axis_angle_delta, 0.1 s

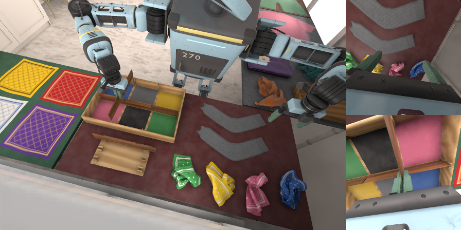R 346 -370 120, 1 0 -100, 0 -100 0, 4. L 374 396 260, -1 1 -100, -1 100 1, 110. Base. Camera 785 -43 793, -51 -4 -86, -22 97 9

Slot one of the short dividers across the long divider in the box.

right position: 0.3 0.4 -0.3; gripper: 0.0
